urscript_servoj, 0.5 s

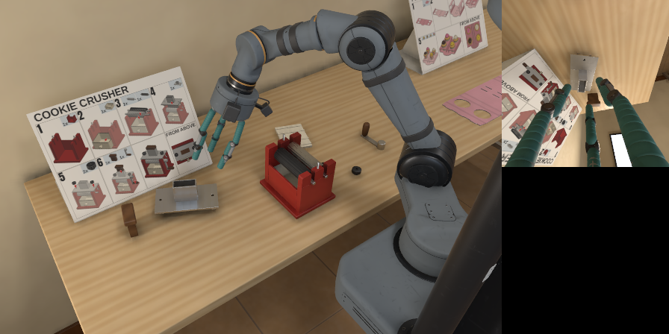R joints 36 -68 28 85 5 58 -108, 560 228 174, 12 39 -91, -90 -34 -26, 60. Torso joints 771. Base. Camera -187 591 872, 62 -40 -67, -55 -83 -1
servoj([0.6344, -1.1815, 0.4965, 1.4818, 0.0895, 1.0190, -1.8898])
rq_move(135)
set_torso([0.771])
set_base([0.000, 0.000, 0.0000])

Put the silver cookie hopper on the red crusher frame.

servoj([0.5508, -1.2133, 0.6411, 1.3669, -0.0394, 0.9575, -1.8583])
set_base([0.000, 0.000, 0.0001])
